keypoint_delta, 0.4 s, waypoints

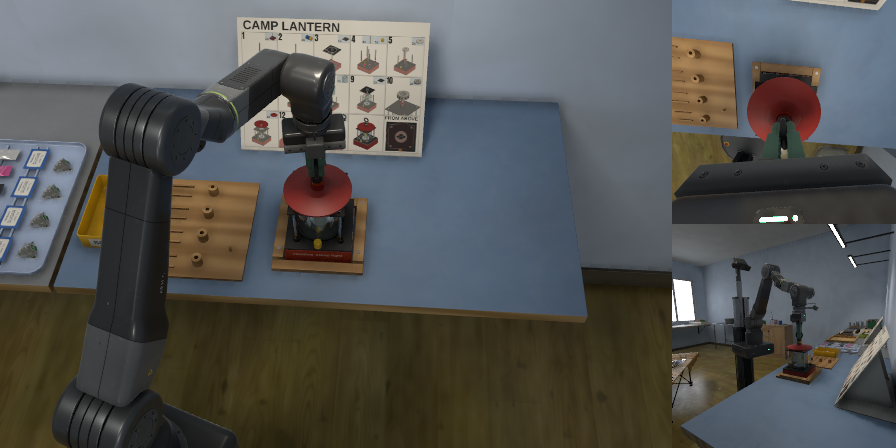R -66 1069 941, 0 100 0, 100 0 10, 8. Camera 2067, -2 80 60, 100 3 0

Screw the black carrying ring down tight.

R500501500508500507493500493
